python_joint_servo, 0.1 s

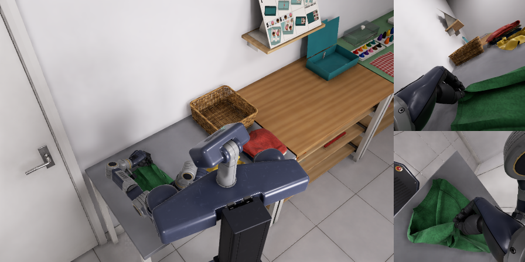R joints -24 19 -27 99 15 -94 -49, 340 79 871, 28 -25 -93, -13 95 -30, 0, tips 14 43 124, 22 50 126, 5 48 124, -12 47 122, -28 49 110. L joints 11 46 9 30 64 -78 -95, 628 134 842, 15 -52 -84, -42 74 -53, 0, tips 14 -40 125, 21 -54 126, 3 -53 126, -13 -47 122, -27 -49 109. Torso joints 618. Base. Camera -603 373 2389, 63 -26 -73, -39 -92 0
right.servo_j([-0.420, 0.338, -0.468, 1.736, 0.267, -1.640, -0.853])
right.gripper.move(0.000)
right.move_thumb(0.014, 0.043, 0.124)
right.move_index(0.022, 0.050, 0.126)
right.move_middle(0.005, 0.048, 0.124)
right.move_ring(-0.012, 0.047, 0.122)
right.move_little(-0.028, 0.049, 0.110)
left.servo_j([0.196, 0.796, 0.165, 0.522, 1.123, -1.359, -1.655])
left.gripper.move(0.000)
left.move_thumb(0.014, -0.040, 0.125)
left.move_index(0.021, -0.054, 0.126)
left.move_middle(0.003, -0.053, 0.126)
left.move_ring(-0.013, -0.047, 0.122)
left.move_little(-0.027, -0.049, 0.109)
torso.move(0.618)
base.move(0.000, 0.000, 0.000)

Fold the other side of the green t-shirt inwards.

right.servo_j([-0.484, 0.385, -0.489, 1.659, 0.254, -1.623, -0.774])
right.move_thumb(0.017, 0.065, 0.114)
right.move_index(0.020, 0.036, 0.120)
right.move_middle(0.005, 0.044, 0.122)
left.servo_j([0.215, 0.807, 0.179, 0.477, 1.141, -1.377, -1.696])
left.move_thumb(0.017, -0.065, 0.114)
left.move_index(0.020, -0.039, 0.120)
left.move_middle(0.005, -0.046, 0.122)
left.move_ring(-0.012, -0.048, 0.121)
